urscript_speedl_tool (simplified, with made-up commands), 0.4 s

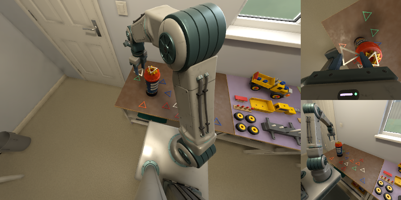R -67 478 489, 0 100 0, 55 0 83, 56. Base. Camera 1538, 0 87 49, 100 0 0

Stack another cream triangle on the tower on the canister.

speedl(in_tool([-0.083, 0.170, -0.001, 0.01, 0.00, 0.20]), a=5)
rq_move(147)
set_base([0.000, 0.000, 0.000])
